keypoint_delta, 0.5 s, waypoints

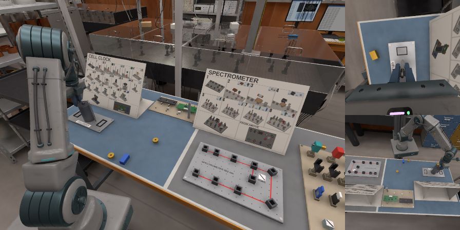R -505 491 729, -15 99 8, 44 0 90, 13. Base. Camera 595, -1 62 78, 100 1 0

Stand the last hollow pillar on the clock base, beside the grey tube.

R501498501493501486506501513 B500500500
